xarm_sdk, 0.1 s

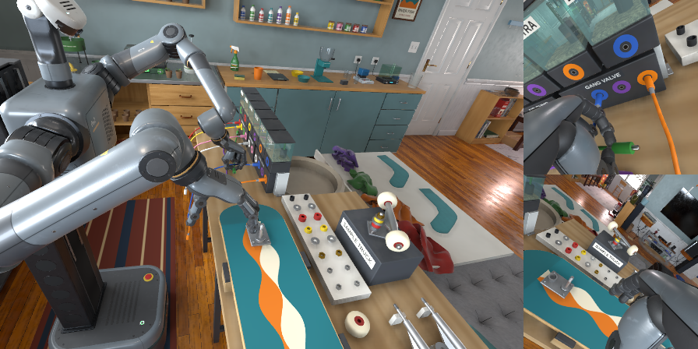R 443 -421 1175, 0 0 -100, 100 0 0, 96, tips 17 -13 122, 29 106 123, 6 107 125, -18 107 121. L 539 33 986, -5 -9 -99, -89 -44 9, 0, tips 16 -37 107, 25 -53 109, 6 -45 63, -14 -42 57. Base. Camera 392 -826 1570, 24 79 -56, 97 -21 12
right.set_servo_cartesian([443.5, -420.8, 1174.6, -179.9, 0.2, 90.0])
right.set_gripper_position(850)
right.move_thumb(16.8, -12.7, 121.9)
right.move_index(29.1, 106.0, 123.5)
right.move_middle(5.6, 107.0, 124.6)
right.move_ring(-18.0, 106.8, 121.1)
left.set_servo_cartesian([538.7, 32.9, 986.0, 175.1, -3.3, -63.5])
left.set_gripper_position(0)
left.move_thumb(15.6, -37.2, 106.9)
left.move_index(24.5, -53.5, 108.7)
left.move_middle(5.6, -44.8, 63.2)
left.move_ring(-13.5, -42.4, 56.7)
base.move(0.0, 0.0, 0.0)

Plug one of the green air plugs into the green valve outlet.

right.set_servo_cartesian([444.0, -421.0, 1174.2, -179.8, 0.2, 89.9])
left.set_servo_cartesian([537.1, 32.6, 990.9, 175.0, -3.2, -63.6])
left.set_gripper_position(2)
left.move_thumb(18.6, -46.2, 102.9)
left.move_index(23.5, -44.5, 103.7)
left.move_middle(5.6, -45.0, 62.8)
left.move_ring(-13.4, -42.6, 56.4)
